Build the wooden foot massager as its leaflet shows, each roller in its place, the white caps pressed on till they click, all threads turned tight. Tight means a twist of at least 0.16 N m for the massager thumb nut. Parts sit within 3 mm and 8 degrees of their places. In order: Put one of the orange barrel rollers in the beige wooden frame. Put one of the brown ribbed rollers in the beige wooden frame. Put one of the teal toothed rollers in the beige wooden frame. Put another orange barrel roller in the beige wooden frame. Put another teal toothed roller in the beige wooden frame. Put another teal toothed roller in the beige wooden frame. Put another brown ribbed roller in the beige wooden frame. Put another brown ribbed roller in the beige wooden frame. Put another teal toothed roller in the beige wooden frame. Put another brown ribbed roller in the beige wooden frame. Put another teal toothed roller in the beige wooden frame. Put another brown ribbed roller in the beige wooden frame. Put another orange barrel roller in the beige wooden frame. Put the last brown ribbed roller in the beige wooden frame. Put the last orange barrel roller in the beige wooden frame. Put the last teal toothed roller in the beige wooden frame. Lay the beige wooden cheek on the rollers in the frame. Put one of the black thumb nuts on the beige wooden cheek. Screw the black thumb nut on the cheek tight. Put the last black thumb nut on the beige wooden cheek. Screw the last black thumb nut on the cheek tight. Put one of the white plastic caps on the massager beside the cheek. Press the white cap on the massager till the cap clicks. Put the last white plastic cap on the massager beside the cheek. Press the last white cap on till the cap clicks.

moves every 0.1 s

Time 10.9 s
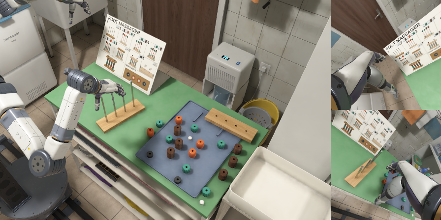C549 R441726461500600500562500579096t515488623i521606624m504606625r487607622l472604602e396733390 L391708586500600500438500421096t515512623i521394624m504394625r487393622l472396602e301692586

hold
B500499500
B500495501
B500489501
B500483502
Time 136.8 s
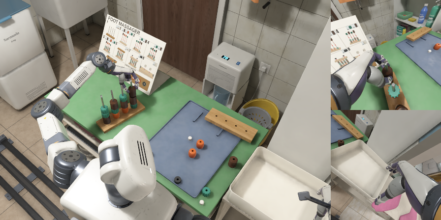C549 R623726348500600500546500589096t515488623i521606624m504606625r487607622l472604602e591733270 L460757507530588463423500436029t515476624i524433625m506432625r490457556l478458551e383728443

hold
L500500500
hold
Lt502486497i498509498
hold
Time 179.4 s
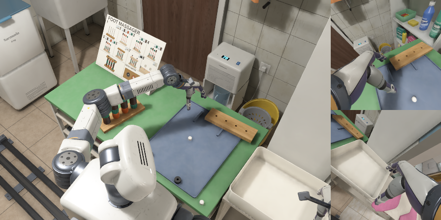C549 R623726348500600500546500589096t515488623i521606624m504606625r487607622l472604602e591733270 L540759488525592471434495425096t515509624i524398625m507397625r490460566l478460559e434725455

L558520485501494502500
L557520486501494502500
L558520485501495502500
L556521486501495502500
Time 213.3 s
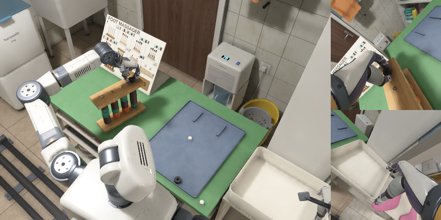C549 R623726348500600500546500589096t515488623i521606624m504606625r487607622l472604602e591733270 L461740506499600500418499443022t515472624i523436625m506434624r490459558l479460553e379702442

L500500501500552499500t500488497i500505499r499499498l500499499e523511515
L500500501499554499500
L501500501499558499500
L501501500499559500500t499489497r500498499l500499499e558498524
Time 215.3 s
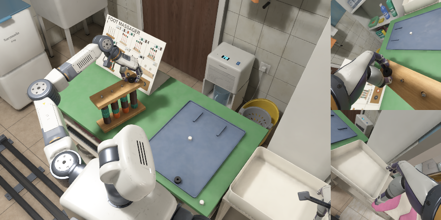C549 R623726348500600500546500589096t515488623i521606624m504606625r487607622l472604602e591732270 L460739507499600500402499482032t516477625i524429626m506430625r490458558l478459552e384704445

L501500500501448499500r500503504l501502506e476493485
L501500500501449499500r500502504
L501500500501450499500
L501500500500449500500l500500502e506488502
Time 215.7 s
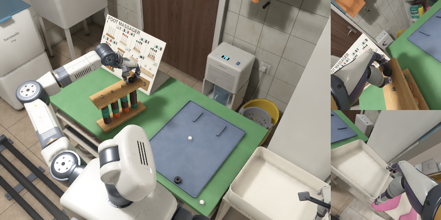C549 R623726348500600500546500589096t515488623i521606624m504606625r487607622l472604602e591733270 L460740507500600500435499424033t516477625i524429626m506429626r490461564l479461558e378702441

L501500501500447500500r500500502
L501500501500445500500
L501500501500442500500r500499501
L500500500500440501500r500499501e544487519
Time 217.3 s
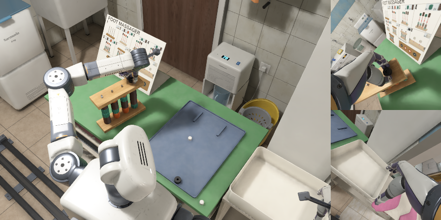C549 R623726348500600500546500589096t515488623i521606624m504606625r487607622l472604602e591733270 L461739507500600500564500423025t515474625i524434626m506433626r490460566l478461559e402693451

L500500500500502500500i499504500
L500501500500503500500t500494498i499502499m500503498
L500501499500506500500t501489497i499503498m500506498r500500497l501500498
L500500499500513500500m500505498
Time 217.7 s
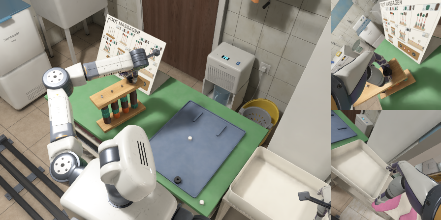C549 R623726348500600500546500589096t515488623i521606624m504606625r487607622l472604602e591733270 L461740507500600500560500420023t515473624i524435626m506434625r490460566l479461559e401694451

L500500500500529500500t500491498i500504499r500500497l501500497
L500500500500546500500i500505499r500500497l501500497
L500500500500556499500r500500497e454510482
L500500500500558499500
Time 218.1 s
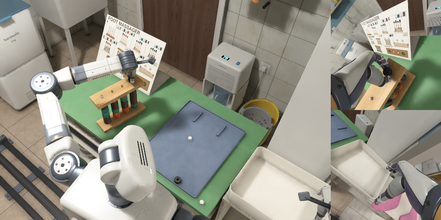C549 R623726348500600500546500589096t515488623i521606624m504606625r487607622l472604602e591733270 L461740507499600500512500401023t515473624i524435625m506434625r490460561l479461555e388696446

L500500500500556499500t500490498i499505499m500505499r500500497l500500498
L500500500500554500500t500488497i499506498m500506498l500500498
L500500500500553499500r500499497l500500498e485508492
L500500500500552499500l500499498
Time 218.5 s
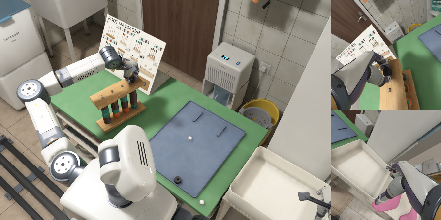C549 R623726348500600500546500589096t515488623i521606624m504606625r487607622l472604602e591733270 L461740507499600500442499418023t515473624i524436625m507435625r490460559l479461553e378701441

L500500500500552499500i499505499
L501500500500551500500r499499499
L501500500500552500500e523512514
L501500499500555500500r499499499l500499499
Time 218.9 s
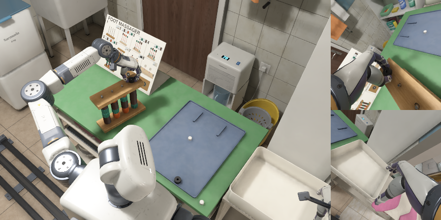C549 R623726348500600500546500589096t515488623i521606624m504606625r487607622l472604602e591733270 L460740507499600500404499474023t515473624i524435625m507435625r490459557l479460552e382704444

L500500499500558500500
L501501499499559500500e557498523
L501501499499555500500t499488497r500498499l500499500
L501500499499542500500
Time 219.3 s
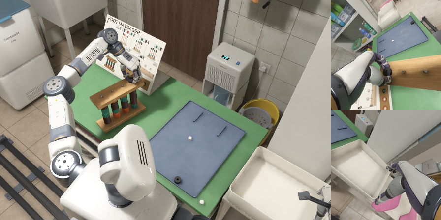C549 R623726348500600500546500589096t515488623i521606624m504606625r487607622l472604602e591732270 L460740507501600500412500547023t516473624i524436625m507435625r490458556l478459551e402705453

L501500498500528501500
L501500498500514501500
hold
hold
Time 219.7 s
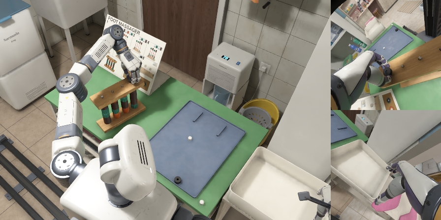C549 R623726348500600500546500589096t515488623i521606624m504606625r487607622l472604602e591732270 L461740506501600500426501568022t515473624i524436625m507435625r490457556l478458551e411704455

hold
L500500500500501502500t499489498m500504499
Lt499495499i500502499m500502499
L501500499500498501500t500501500i500499500m500499500
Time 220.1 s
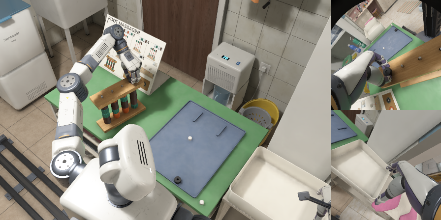C549 R623726348500600500546500589096t515488623i521606624m504606625r487607622l472604602e591732270 L460740507501600500427500568023t515474625i524436625m507435625r490457556l478458551e412704455

L501500499500490501500t500502500i500497500m500497500
L500500500500472501500t500504499i500495500m500495500e464501492
L500500500500454501500i500495500m500495500
L499500500500442500500t500502500
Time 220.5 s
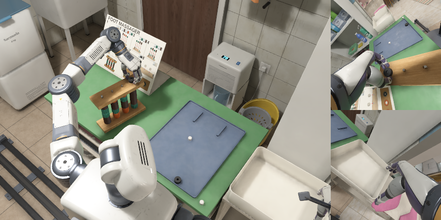C549 R623726348500600500546500589096t515488623i521606624m504606625r487607622l472604602e591733270 L461740507499600500409499541032t515478624i524431625m507431625r490457556l478458551e400705452

L499499499500440500500t500500501i500498500m500498500r500501502l500501501e442498476
L499500500500442499500t500499500r500502505l501502505
L501500500501445499500i500499500r500501504l500501503
L501500500501448500500r500503504l501501505
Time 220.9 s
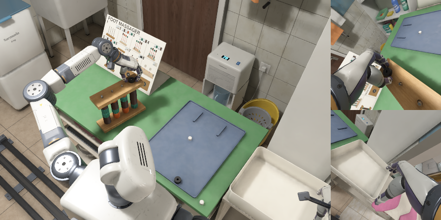C549 R623726348500600500546500589096t515488623i521606624m504606625r487607622l472604602e592733270 L461740507499600499406499465033t515478624i524429625m507429625r490458560l478460555e381704444

L501500500501450500500r500502504l501501504
L500500500501450500500
L500500500501449500500l500501502e504487501
L500500501500448500500r500500502l500500501
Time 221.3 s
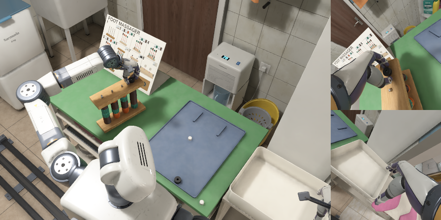C549 R623726348500600500546500589096t515488623i521606624m504606625r487607622l472604602e592733270 L461740507499600500449499414033t515477624i524429625m507429625r490460564l479461558e379701441

L501500501500445500500l500500501
L501500501500442500500
L501500501500440501500r500499501e544487519
L500500501500442501500
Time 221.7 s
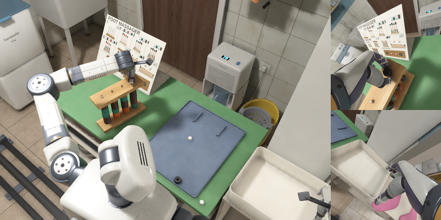C549 R623726348500600500546500589096t515488623i521606624m504606625r487607622l472604602e591733270 L461740507501600500522499402033t515477624i524429625m507429625r490460565l478461559e390696447

L500500500500454501500
L500500499500469501500
L499500499499484501500
hold
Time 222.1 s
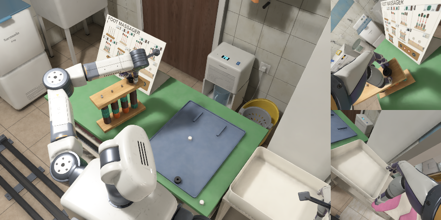C549 R623726348500600500546500589096t515488623i521606624m504606625r487607622l472604602e591733270 L461740507500600500564500423033t515477624i524429625m507429625r490460566l478461559e401694451

hold
L500500500500500501500
hold
hold
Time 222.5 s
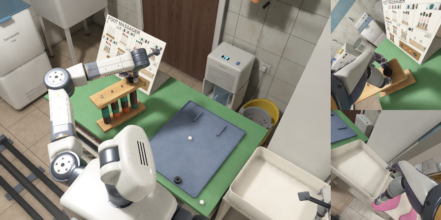C549 R623726348500600500546500589096t515488623i521606624m504606625r487607622l472604602e591733270 L461740507500600500565500424033t515477624i524429625m507429625r490460566l478461559e402694451

L500500500500501500500t500496500i500504500m500505500
hold
L500500500500501500500i500504500m500505500
L500500500500501500500t500497500i500504500
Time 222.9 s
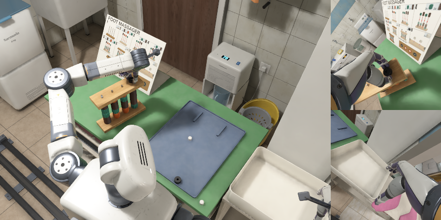C549 R623726348500600500546500589096t515488623i521606624m504606625r487607622l472604602e591733270 L461740507499600500564500423026t515474624i524433625m507433625r490460566l478461559e402694451

L500500500500502500500t500497500i500504500m499500500
L500500500500503500500t500501500i500505500
L501500500500507500500t500497499i500501499m500503499
L501501500500513500500t500493498i499503498m500505498r500500497l501500498e489498496
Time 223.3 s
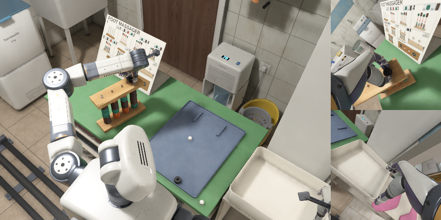C549 R623726348500600500546500589096t515488623i521606624m504606625r487607622l472604602e591733270 L461740507499600500560500420025t515474624i524435626m506433625r490460566l478461559e401695451

L500501499500529500500t500495499i499501499m500503499
L500500499499546499500t500495499m500503499r500500497l501500497
L500500499499556499500t500495499i500502500m500504499r500500497e456509483
L500500500500558499500t500494499l500500498
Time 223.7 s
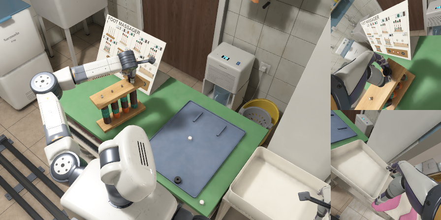C549 R623726348500600500546500589096t515488623i521606624m504606625r487607622l472604602e591733270 L461740507499600499512499401023t516472624i523435625m506434625r490460562l479461557e388696446

L500500500501557499500t499493498i500504499m500505498r500500497l500500498
L500500500500555499500t499491498m500506498r500500497l500499498
L499500500500553500500l501499498
L499500500500551499500t499491498i499503499r500499497l501499498
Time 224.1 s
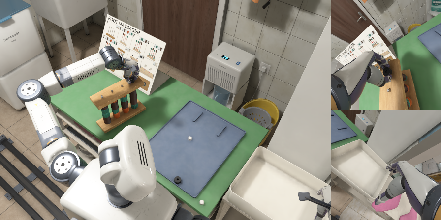C549 R623726348500600500546500589096t515488623i521606624m504606625r487607622l472604602e591733270 L461740507499600499442499419021t516472624i524436625m506434625r490460559l479460554e379701441

L499500500500551499500t498491498l500499498e503507503
L500500501500551499500
L500500501500552499500e524512516
L500500501499555500500r499499499l500499499
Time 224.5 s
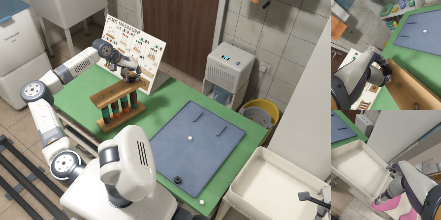C549 R623726348500600500546500589096t515488623i521606624m504606625r487607622l472604602e591733270 L460740506499600501403499474021t517472624i523436625m506434625r490459557l479459552e382704444

L500501501499557500500
L501501500499559500500e557498522
L501500499499554500500t497491498r500498499
L501500500499542500500
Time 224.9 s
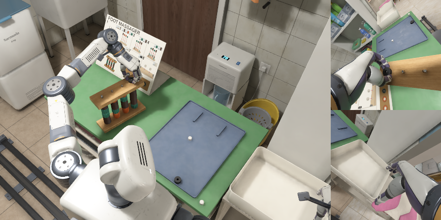C549 R623726348500600500546500589096t515488623i521606624m504606625r487607622l472604602e591733270 L460740506500600501412499548021t517472624i523436625m506434625r490458556l478458551e401705453

L501500500499527500500
L501500499499514500500
hold
hold
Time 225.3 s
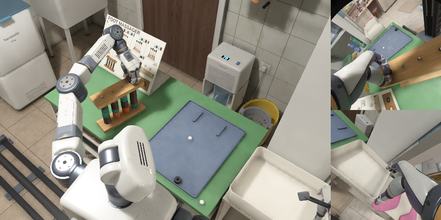C549 R623726348500600500546500589096t515488623i521606624m504606625r487607622l472604602e591733270 L460740506501600500427500568021t516472624i523436624m506435625r490457556l478458551e411705455

L501500500499501501500t497491498i500502500
Lt498496499i500501500m500502499
L502500500500497501500t500501500i500499500m500499500
L502500499500490501500t500503500i500497500m500497500e486497498
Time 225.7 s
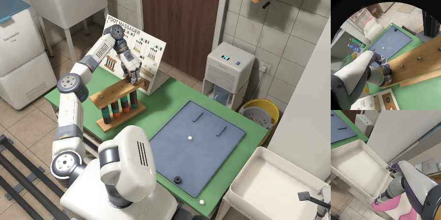C549 R623726348500600500546500589096t515488623i521606624m504606625r487607622l472604602e591733270 L460740507500600500426500568023t517473624i524436625m506434625r490457556l478458551e411704455

L501500500500472500500t500504500i500496500m500496500
L500500500500454500500
L499501500500443500500
L499499499500440499500t499501500i500499500m500499500r500502502l500501502e442500476
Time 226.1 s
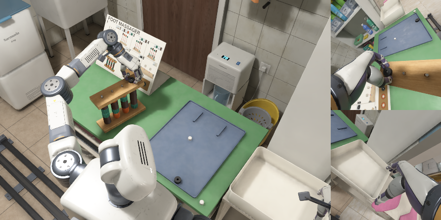C549 R623726348500600500546500589096t515488623i521606624m504606625r487607622l472604602e591733270 L461740507498600500403498522030t517477624i524432625m506430625r490457556l478458551e394705450

L500499499500442499500i500498500m500499500r500501504l500502503
L501499500500444499500r500503505l501502506
L502500500501447499500i500498500r500501506l500501504
L501500500501449499500t499500500r500500504l500500503e484490489
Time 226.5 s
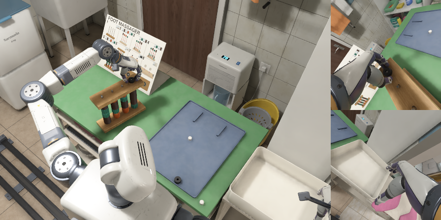C549 R623726348500600500546500589096t515488623i521606624m504606625r487607622l472604602e592733270 L461740507499600499414499450032t516477624i524430625m506429625r490460561l478460556e380704442

L500500500501450499500r500499503l500500502
L500499501500449499500r500500502
L501500501500448500500r500500502
L502500501500444500500l501500501e526486513
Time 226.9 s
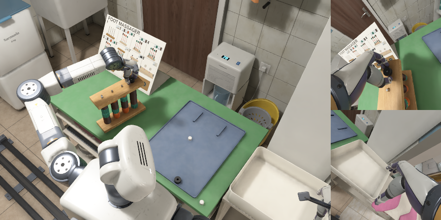C549 R623726348500600500546500589096t515488623i521606624m504606625r487607622l472604602e591733270 L460740507500600500465500406033t515477624i524429625m506429625r490459565l478460558e380700442

L501501501500442501500r500501501
L500500500500440501500r500501501
L500500500500442501500l500501501
L501500500500454501500e541492514
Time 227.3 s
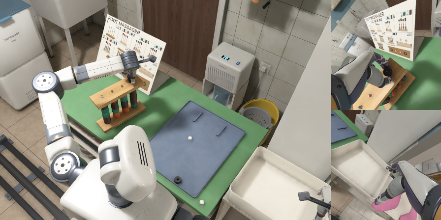C549 R623726348500600500546500589096t515488623i521606624m504606625r487607622l472604602e591733270 L461740507501600500540500409033t515477624i524429625m506429625r490460566l479461559e394696449

L501500500499469501500
L499500500499484501500
hold
hold
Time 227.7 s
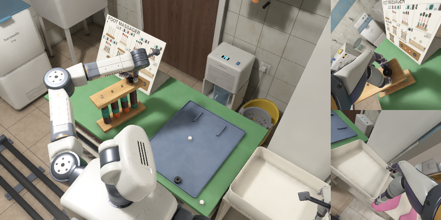C549 R623726348500600500546500589096t515488623i521606624m504606625r487607622l472604602e591733270 L461740507500600500565500424033t515477624i524429625m506429625r490460566l478461560e402694451

hold
hold
L501500499t500495500i500503500m500504500
L500500499500501500500
Lt500495500m500505500
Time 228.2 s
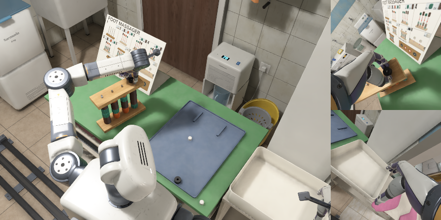C549 R623726348500600500546500589096t515488623i521606624m504606625r487607622l472604602e591733270 L461740507500600500564500423026t515473624i524432625m506432625r490460566l478461560e402694451

L500500500500502500500t500496500i500503500m500505500
L500500500500502500500t500501500i500503501m500502500
L500500500500503500500t500501500m500499500
L500500500500506500500i500504500
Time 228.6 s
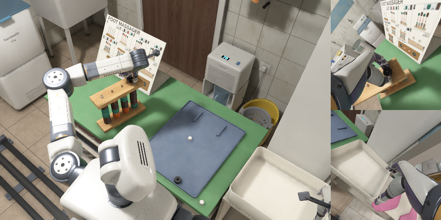C549 R623726348500600500546500589096t515488623i521606624m504606625r487607622l472604602e591733270 L461740507500600500562500421025t515474625i524434626m506433626r490460566l478461560e401694451

L500500500500513500500t500498499i500501499m500502499
L500500500500530500500t500493499i500503499m500504499r500500499l500500499
L500500499500546500500t500492499m500505499r500500497l501500497e461506486
L499500499500555499500t500492498i499504499
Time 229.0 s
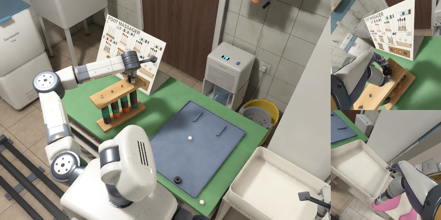C549 R623726348500600500546500589096t515488623i521606624m504606625r487607622l472604602e591733270 L461740507499600500522500402023t516472625i524435625m506434625r490460564l479461558e393696448

L499500499499558499500t500491498i499505499r500500497l501499497
L500500500500556499500t500491498m500505498r500500497l501499497e467511484
L500500500500555499500t499489497i499506498m500506497
L500500500500553499500m500506498r500500497l500500498
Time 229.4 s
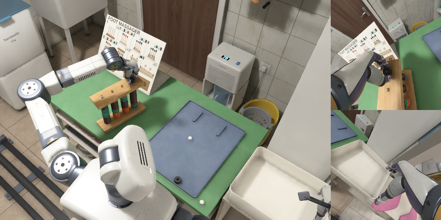C549 R623726348500600500546500589096t515488623i521606624m504606625r487607622l472604602e591733270 L461740506499600499449499414022t516472624i523436625m506434625r490460561l479460555e380700442

L500500500500552499500r500500497l500500498
L500500500500552499500l500500498
L500499500500550499500
L500500500500551500500r500499498l500499498
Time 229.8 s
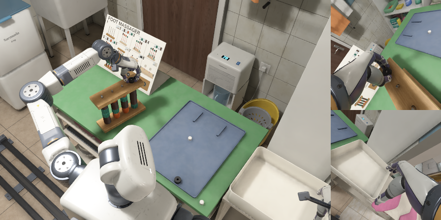C549 R623726348500600500546500589096t515488623i521606624m504606625r487607622l472604602e591733270 L460740506499600500406499466022t515472624i523436625m506435625r490460558l479460553e380704443

L500500500500554500500
L501500500500557500500
L501500500499559500500i500505499r499499499l500499499
L501500500499555500500e563494521
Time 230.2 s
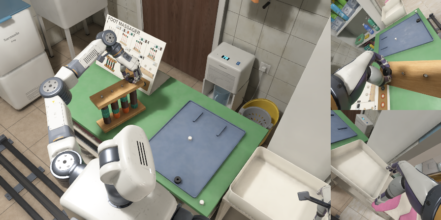C549 R623726348500600500546500589096t515488623i521606624m504606625r487607622l472604602e591733270 L460740506500600500408500539022t516472624i524436625m506435625r490459557l478459551e396706451

L501500499499543500500
L501499499500528500500i499504499r500498499
L501499499500513501500
hold
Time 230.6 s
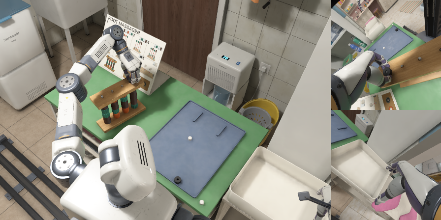C549 R623726348500600500546500589096t515488623i521606624m504606625r487607622l472604602e591733270 L460740506501600500426501567022t516473624i524436625m506435625r490457556l478458551e410704455

L501500499500501501500
hold
Lt499489497m500504498
L501500500500501501500t500495499i500501500m500502499
Lt500501500i500499500m500499500
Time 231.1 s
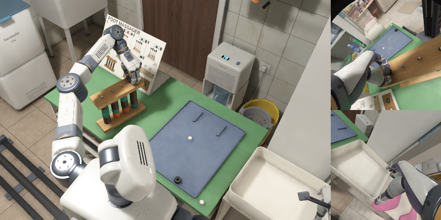C549 R623726348500600500546500589096t515488623i521606624m504606625r487607622l472604602e591733270 L460740506501600500427501568023t516473624i524436625m506435625r490457556l478458551e411704455

L501500500500499501500t500503500i500497500m500497500
L501500499500494501500t500504500i500495500m500495500
L500500500500478501500
L499500501501458501500e446503486
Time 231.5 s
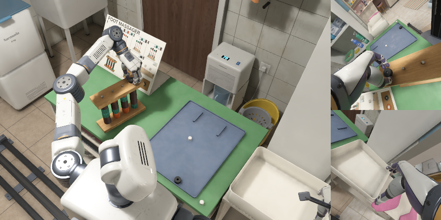C549 R623726348500600500546500589096t515488623i521606624m504606625r487607622l472604602e591733270 L461740506500600500416500554032t516478625i524431625m506430625r490457556l478458551e407705454

L498500501501445501500
L499499499500440500500t499500500i500499500m500499500r500501502l500501501
L500499499500441499500i500498500r500502506l500502505e450497477
L501500500501445499500r500501504l500501504
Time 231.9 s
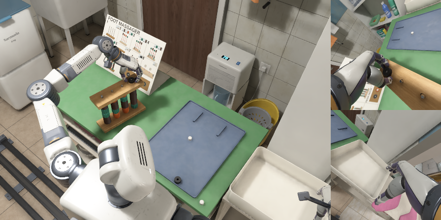C549 R623726348500600500546500589096t515488623i521606624m504606625r487607622l472604602e591733270 L460740506499600499402499479033t515478624i524430625m506429625r490459559l478460553e385705446

L501500500501447499500r500501507l501501506
L501500500501449499500
L500500500501450499500r500501505l501501504
L501500501500449500500r500500502l500500502e502489500
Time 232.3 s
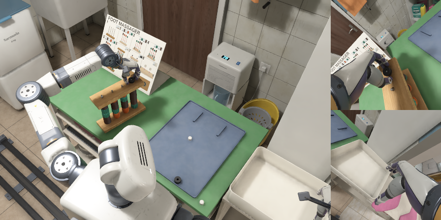C549 R623726348500600500546500589096t515488623i521606624m504606625r487607622l472604602e591733270 L460740506500600500437500422034t515478624i524429625m506429625r490460565l479461559e378703441

L501500501500448500500
L501500501500446500500r500500501
L501500500500442500500e531487515
L500500500500440501500
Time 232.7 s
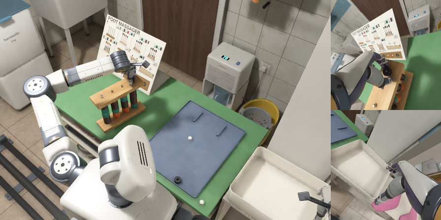C549 R623726348500600500546500589096t515488623i521606624m504606625r487607622l472604602e591733270 L461740507501600500507500400034t515478624i524429625m506429625r490460566l478461559e384698445

L500499501500440501500
L500500500500450502500e545491516
L501500500500465501500
L500500499499481501500
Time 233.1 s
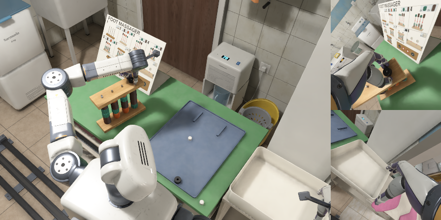C549 R623726348500600500546500589096t515488623i521606624m504606625r487607622l472604602e591733270 L461740507500600501562500422034t515478624i524429625m506429625r490460566l478461559e400694451

L499501499499492501500
hold
hold
hold
Lt500494500i500504500m500504500
